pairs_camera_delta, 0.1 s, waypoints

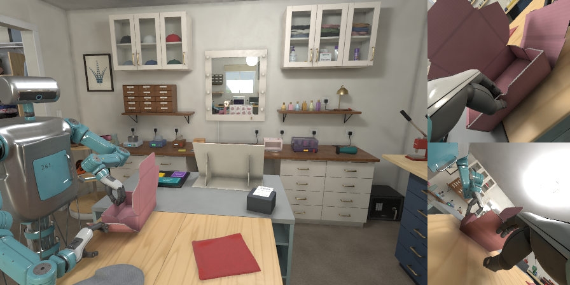R -409 354 861, 24 43 87, 18 -90 40, 62, tips 15 9 124, 21 85 126, 4 85 125. L -455 285 1136, 8 97 21, -98 4 17, 0, tips 15 -41 124, 20 -53 125, 6 -52 125. Base. Camera 585, -1 -97 -22

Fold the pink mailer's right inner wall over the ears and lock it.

R: position x=+14 y=-58 z=+55 rotation rx=+0.5 ry=-6.5 rz=-1.6 grip=-1 thumb thumb_x=+0 thumb_y=+0 thumb_z=+0 index index_x=+0 index_y=+0 index_z=+0 middle middle_x=+0 middle_y=+0 middle_z=+0 | L: position x=-1 y=+3 z=+0 rotation rx=+0.1 ry=+0.0 rz=+0.4 thumb thumb_x=+3 thumb_y=-31 thumb_z=-16 index index_x=-1 index_y=+20 index_z=-10 middle middle_x=-1 middle_y=+13 middle_z=-7 | base forward=+0 left=-1 turn_left=+0.0
